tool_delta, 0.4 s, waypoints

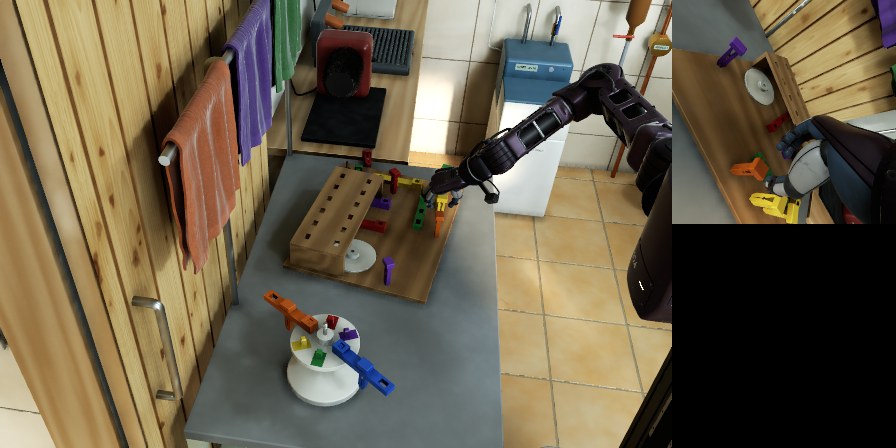R 262 972 1225, 2 94 33, -100 0 7, 33, tips 13 16 104, 20 62 105, 5 62 106, -9 34 55, -19 34 49. Base. Camera 1093, 1 65 76, 100 -2 0

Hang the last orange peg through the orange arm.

R500497514500499500501t500500500i500499500m500500500r500500500l500500500 B500500500
